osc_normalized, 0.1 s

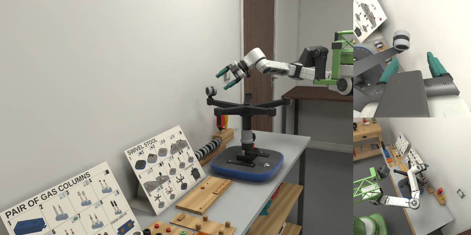R 946 155 458, 75 35 -56, 66 -31 68, 78. Base. Camera 180 1740 729, 55 -80 -25, -83 -55 -6

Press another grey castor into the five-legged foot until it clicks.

[0.051, -0.125, 0.020, 0.006, 0.010, 0.098, -0.44, 0.000, 0.000, 0.000]
